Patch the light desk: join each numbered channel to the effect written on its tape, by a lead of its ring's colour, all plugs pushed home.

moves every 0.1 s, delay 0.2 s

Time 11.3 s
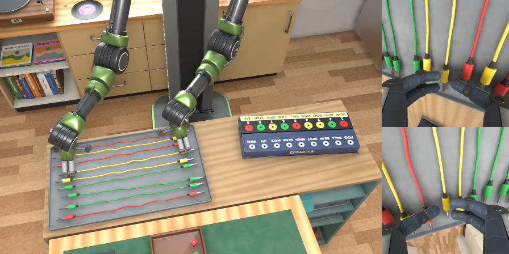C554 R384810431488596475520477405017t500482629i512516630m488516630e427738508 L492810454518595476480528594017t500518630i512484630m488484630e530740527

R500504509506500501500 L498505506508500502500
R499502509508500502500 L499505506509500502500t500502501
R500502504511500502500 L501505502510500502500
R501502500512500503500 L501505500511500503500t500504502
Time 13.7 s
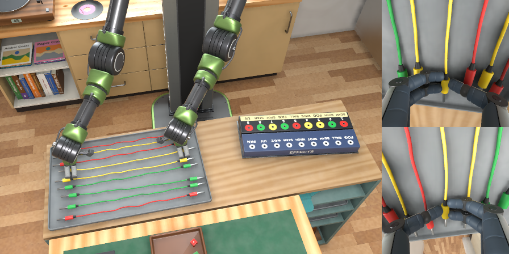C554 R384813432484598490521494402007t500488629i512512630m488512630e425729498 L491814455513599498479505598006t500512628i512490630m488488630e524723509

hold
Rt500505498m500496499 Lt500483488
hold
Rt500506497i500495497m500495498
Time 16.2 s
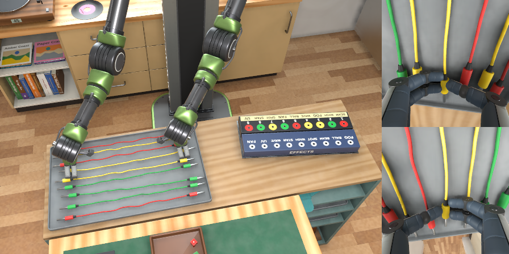C554 R385813432484598490521493402011t500486628i512514631m488514630e425730498 L491814455513599498479505598003t500509625i512490630m488488630e524724510

hold
Rm500502500
Rm500501500
hold
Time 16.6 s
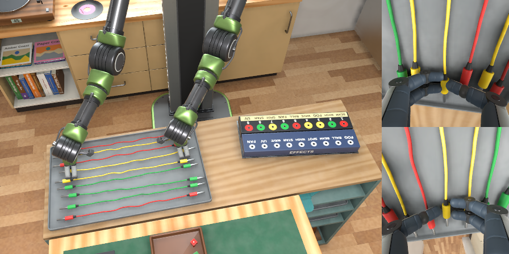C554 R385813432484598490521493402016t500484628i512517631m488517630e425730498 L491814455513599498479505598003t500509625i512490630m488488630e524724510

R501500502m500499500
R501502502501500500500
R502503503
Rm500499500
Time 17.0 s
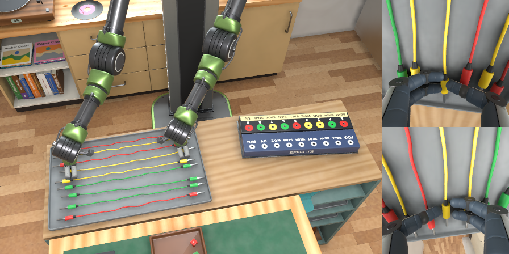C554 R385813432484598490521493402016t500484628i512517631m488518630e425730498 L491814455513599498479505598003t500509625i512490630m488488630e524724510

R502503503m500499500
hold
Rm500499501
hold
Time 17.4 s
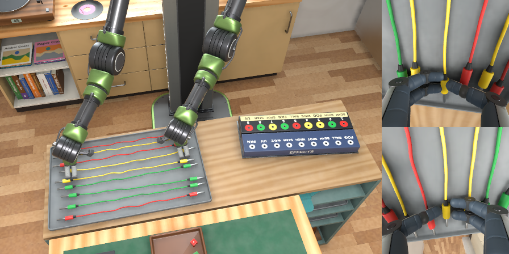C554 R385813432484598490521493402016t500484628i512517631m488517630e425729498 L491814455513599498479505598003t500509625i512489630m488488630e524723509

Ri500499500
hold
Rt500503501i500494499m500496501
R502503503
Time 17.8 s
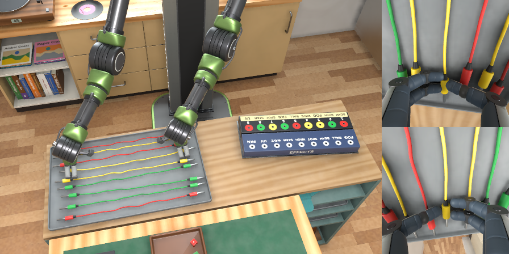C554 R385813432484598490521493402015t500484628i512517631m488515630e425729498 L491814455513599498479505598003t500509625i512489630m488488630e524723509

Rt500504501i500495500
R502504503t500499500i500498500m500499501
Rt500507496i500495497m500497498
R502505502t500514489i500489493m500490494
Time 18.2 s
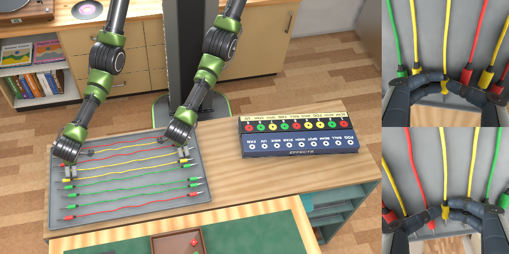C554 R385813432484598489521493402009t500486629i512512631m488512630e425729498 L491814455513599498479505598003t500509625i512489630m488488630e524723509

Rt500521483i500484489m500486491
Rt500519485i500485490
Rt500517488i500484490m500485491
Rt500516489
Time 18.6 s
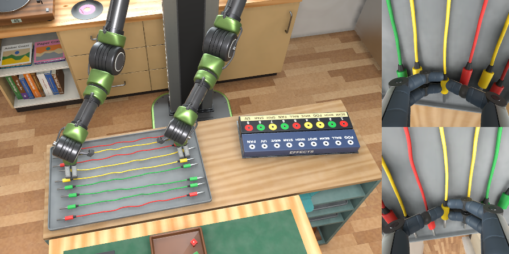C554 R385813432484598489521493402005t500490626i512511630m488511629e425729498 L491814455513599498479505598003t500509625i512489630m488488630e524723509

hold
hold
R503501503 L501498501497500499500
R503497503500500499500 L501495501494500499500
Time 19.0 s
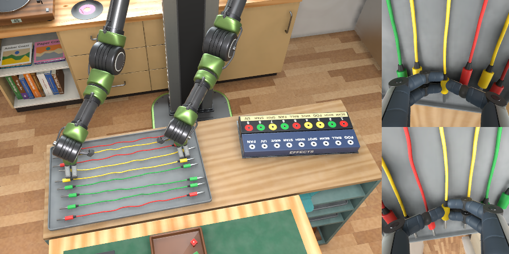C554 R385813432484598489521492402004t500490625i512511630m488511629e425729498 L491814455513599498479505598003t500509625i512489630m488488630e524723509

R505491503497500498500 L499489501488500498500
R508483502493500497500 L499482499484500498500
R516476497488500493500t500515490i500485491m500485491 L501478492484500503500
R527474492484501488500t500512493i500488493m500488493 L505476483487499509500
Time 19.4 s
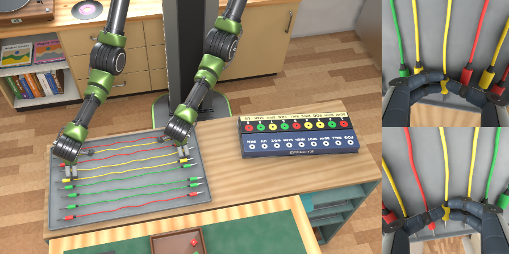C554 R385813432485598488521492403004t500491625i512511630m488512630e426731500 L491813454514599493479510597003t500509625i512489631m488488630e526729514

R541477484480502481500t500511495i500489494m500489494 L510476469494499518500
R552480477477504476500 L515477457499498526500
R560480473476505472500t500512493i500487493m500488493 L521476452502498531500
R565479473476507469500t500514491i500485491m500486492 L525475452501498535500
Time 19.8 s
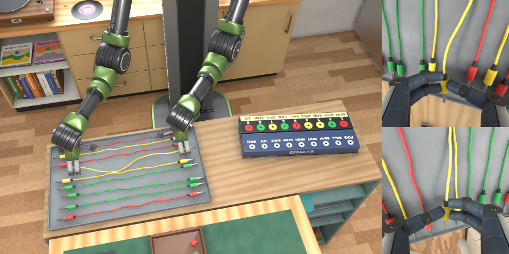C554 R392806430494596474518475405004t500491625i512512630m488512630e429738508 L491806450507597479478522595003t500509625i512489631m488488630e531736521

R569476476477508467500t500516489i500483490m500484490 L530472458499497536500
R572475479479509465500t500517488i500483489m500483490 L534470463497496536500
R574473482481510464500m500483489 L538468469494495536500
R575473484484511463500 L541467472492493535500
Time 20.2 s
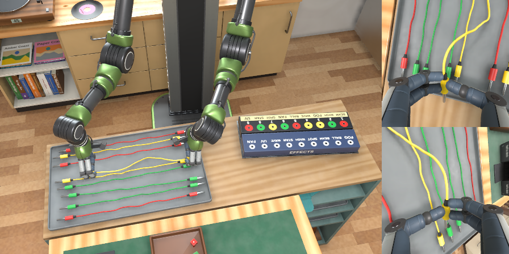C554 R411800421519585451501450413004t500491626i512512631m488512630e431743515 L497799435475595480470511595003t500509625i512489631m488488630e540733512

R576473487487512462500 L543467476489492534500
R576473488489513461500 L545467479487491533500
R577474490492513461500 L545468483485490532500
R577474491494513460500 L546468485483488531500
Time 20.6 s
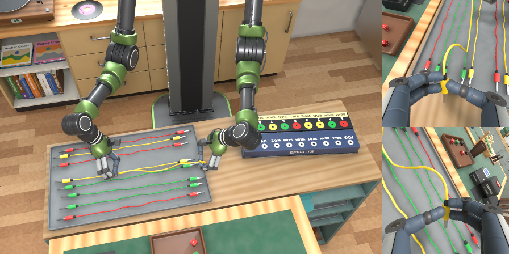C554 R434792415541563434471441425004t500491626i512512631m488512631e434747521 L508789426444578472461505592003t500509625i512489631m488488630e553733511

R577474492497512460500 L546468487482487530500
R576474493499512460500 L547468488480485529500
R574476494501511461500 L545468490480485526500
R569477495502510463500 L543471492481485524500
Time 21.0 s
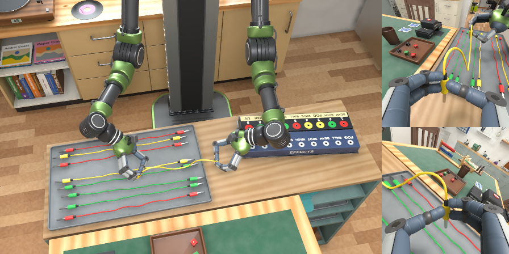C554 R458783411552539424439454435004t500491626i512512631m488512631e439750527 L521779420427550454449505586003t500509625i512489631m488488630e563737516

R556481497503508469500 L535476495484487519500
R542486498503506477500 L526482497487490514500
R525492499502504486500 L515488498
Rt500515489i500483490m500484490
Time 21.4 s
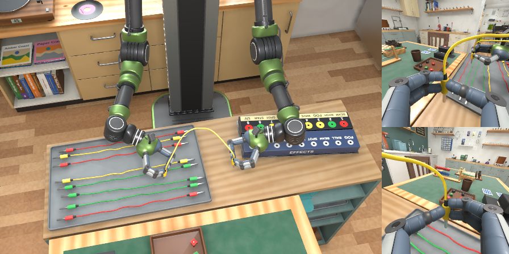C554 R479776409554519418420483443004t500491626i512512631m488512631e445752530 L534769416426519436435506576003t500509625i512489631m488488630e569741522

R505498501t500512492i500486492m500487492
Rt500511493i500487493m500488493
hold
hold
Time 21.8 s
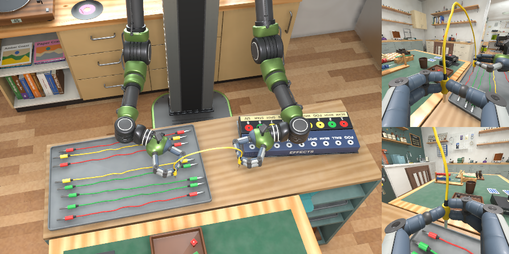C554 R486774409553514417416494445004t500491626i512512631m488512631e446752531 L538766415428509431431506572003t500509625i512489631m488488630e570742524

hold
hold
hold
R499500501 L499499501
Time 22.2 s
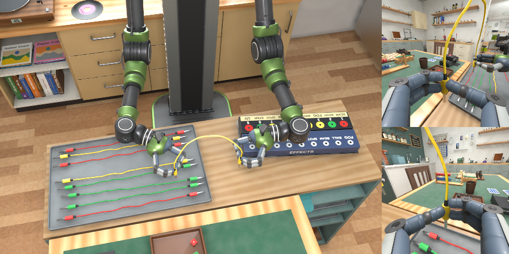C554 R486774409553514417416494445004t500491626i512512631m488512631e446752531 L538766415429509431431506572003t500509625i512489631m488488630e570742524

hold
hold
hold
hold
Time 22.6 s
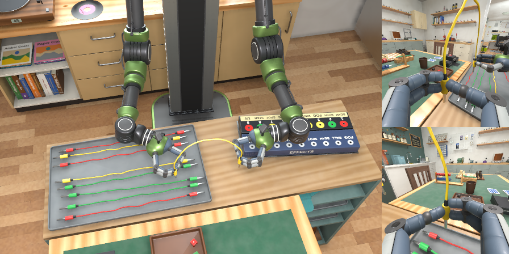C554 R486774409554514417417494445004t500491626i512512631m488512631e446752531 L538766415428509431431506572003t500509625i512489631m488488630e570742524

hold
hold
B500500505
B501500514
B503500526
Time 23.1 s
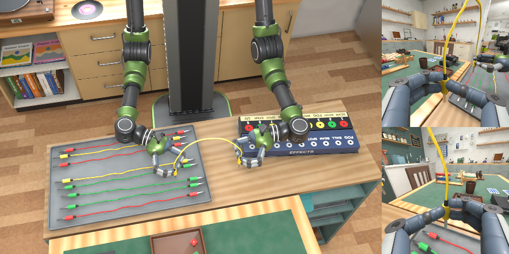C554 R486774409554514417417494445004t500491626i512512631m488512631e446752531 L538766415428509431431506572003t500509625i512489631m488488630e570742524

B504501536
R501499500 B505501546
B505501555
B506501563
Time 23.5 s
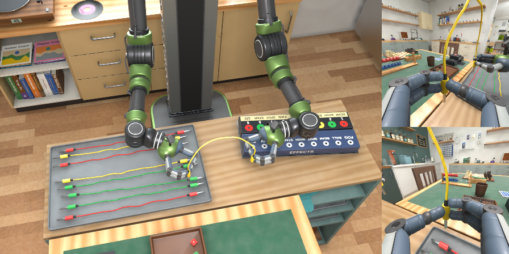C554 R500774407560514421421494439004t500491626i512512631m488512631e450752527 L551766418434510425425506566003t500509625i512489631m488488630e574742527

B507502570
B508502575
B508502580
B508502583
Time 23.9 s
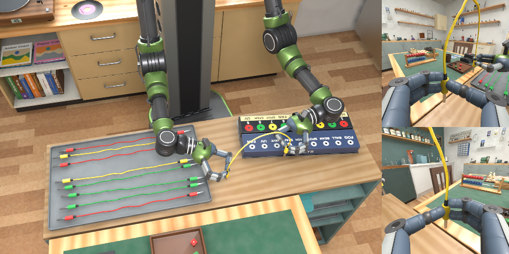C554 R534774407574514434434494425004t500491626i512512631m488512631e462752517 L583766428449509414414506551003t500509625i512489631m488488630e584742539

B508502585
B508502584
B508502583
B508502581
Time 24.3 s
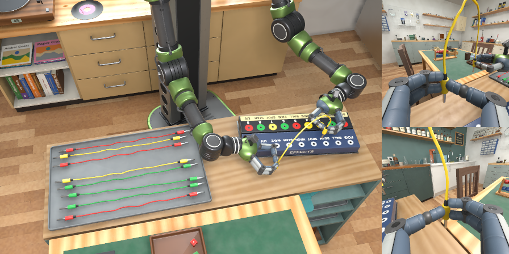C554 R577774417587514453453494412004t500491626i512512631m488512631e481752506 L619766448471509405405506530003t500509625i512489631m488488630e594742556

B507502577
B506501571
B506501564
B506501557
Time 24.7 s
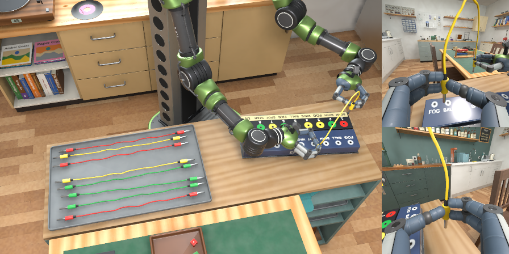C554 R615774436595514474475494403004t500491626i512512631m488512631e501752501 L649766476493509401400506507003t500509625i512489631m488488630e600742576

B505501548
B504501539
B503501528
B502500518
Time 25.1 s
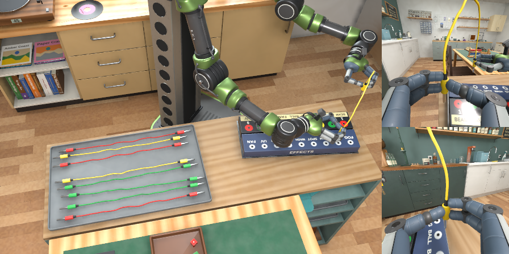C554 R637774454598514489490494401004t500491626i512512631m488512631e516752500 L665766498509509401401506492003t500509625i512489631m488488630e601742590

hold
L498499500
hold
hold
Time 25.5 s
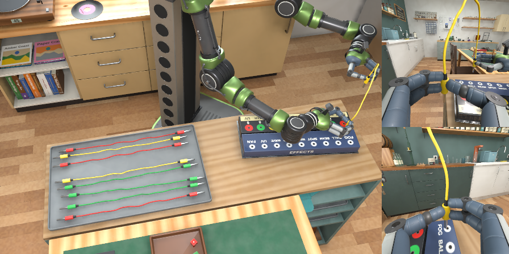C554 R643774459599514493494494400004t500491626i512512631m488512631e521752500 L669766505513509401401506487003t500509625i512489631m488488630e601742595

hold
hold
hold
hold
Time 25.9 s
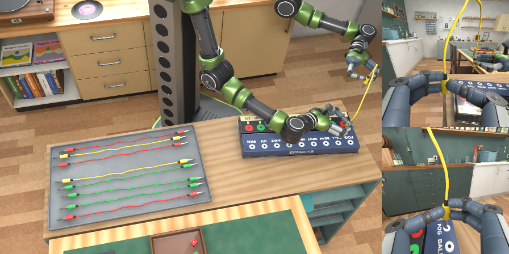C554 R643774459599514493494494400004t500491626i512512631m488512631e521752500 L669766505513509401401506487003t500509625i512489631m488488630e601742595

hold
R504504500499500500500
R510509500498500499500
R519519500497500499500
R525526499496500499500
R526529499
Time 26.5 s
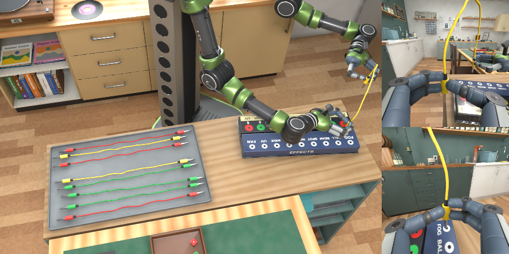C554 R644775459599514493494493400004t500491626i512512631m488512631e522752500 L669766505513509401401506487003t500509625i512489631m488488630e601742595

R522529500497499500500t500512492i500486491m500487492
R515524500t500514490i500485490m500485491
R509517501t500514491i500485491
R505510501t500511493i500487492m500488493
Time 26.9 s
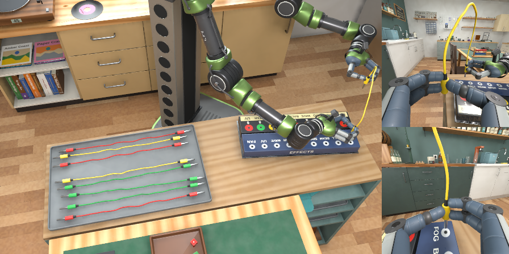C554 R652783458599512493494490401004t500491626i512512631m488512631e530748495 L669766505513509401401506487003t500509625i512489631m488488630e601742595

hold
R500501500
hold
hold
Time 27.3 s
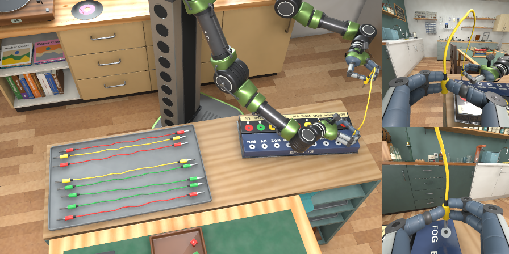C554 R655788458599513494495489401004t500491626i512512631m488512631e534746493 L669766505513509401401506487003t500509625i512489631m488488630e601742595

hold
R499500501
R499502501
R499505501
R499507500
R499508500
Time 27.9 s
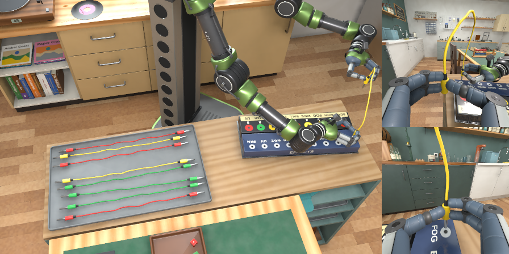C554 R655788458599513494495489401004t500491626i512512631m488512631e534746492 L669766505513509401401506487003t500509625i512489631m488488630e601742595

R499508500
R499507500
R499505501
hold
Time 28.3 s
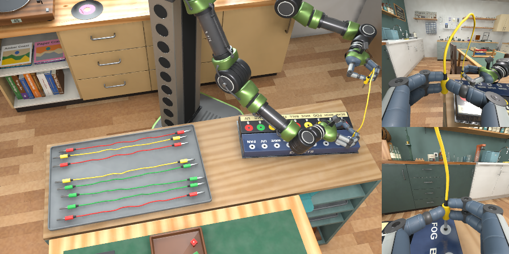C554 R655791458599513494495489401004t500491626i512512631m488512631e536745491 L669766505513509401401506487003t500509625i512489631m488488630e601742595

hold
hold
hold
R499501500
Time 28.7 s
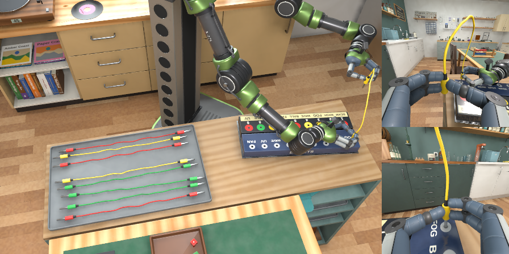C554 R655792458599513494495489401004t500491626i512512631m488512631e536744491 L669766505513509401401506487003t500509625i512489631m488488630e601742595

R499504500
R499507500
R499510501
R499512501
R498514501t500512492i500486492m500487492
